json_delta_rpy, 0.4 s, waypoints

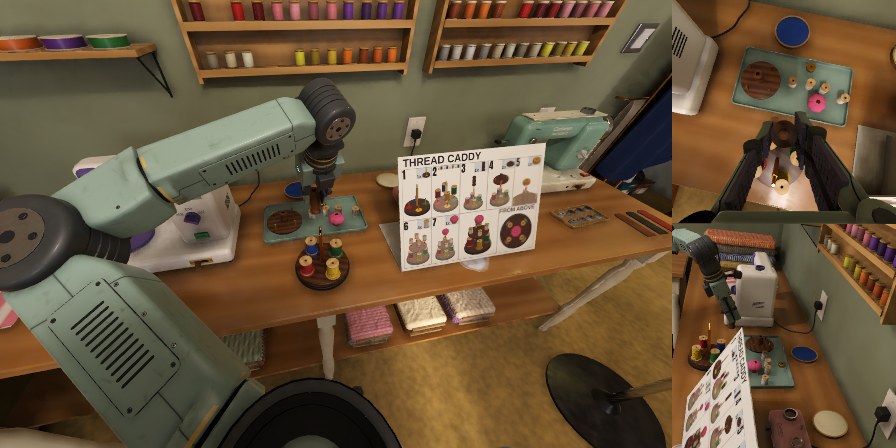R 702 -84 194, 42 6 -91, 15 -99 1, 26. Base. Camera 236 -20 536, 71 -18 -68, -25 -97 0

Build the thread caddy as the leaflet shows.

{"arm": {"position": {"x": -71.5, "y": 3.0, "z": 38.3}, "rotation": {"roll": 0.1, "pitch": 0.4, "yaw": 12.4}, "grip": 0.00}}
